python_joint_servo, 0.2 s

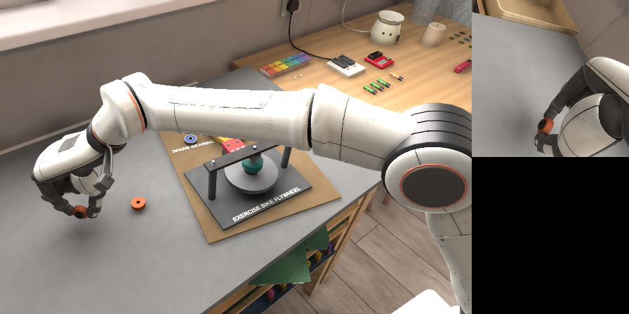R joints -38 34 71 3 47 -38, 631 504 47, 0 0 -100, 58 82 0, 10, tips 21 44 176, 22 88 178, 10 63 90, -14 59 80, -31 59 73. Torso joints 291. Base. Camera 125 488 641, 59 -40 -70, -50 -86 7
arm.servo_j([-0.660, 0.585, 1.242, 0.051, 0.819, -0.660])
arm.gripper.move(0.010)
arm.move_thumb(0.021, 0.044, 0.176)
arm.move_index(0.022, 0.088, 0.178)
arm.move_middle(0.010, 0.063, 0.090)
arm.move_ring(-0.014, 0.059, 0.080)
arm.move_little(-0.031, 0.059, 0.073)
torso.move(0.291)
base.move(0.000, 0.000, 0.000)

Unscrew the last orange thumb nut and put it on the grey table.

arm.servo_j([-0.716, 0.579, 1.271, -0.044, 0.757, -0.456])
arm.gripper.move(0.000)
arm.move_thumb(0.023, 0.058, 0.173)
arm.move_index(0.024, 0.075, 0.174)
arm.move_middle(0.010, 0.062, 0.090)
arm.move_ring(-0.014, 0.060, 0.079)
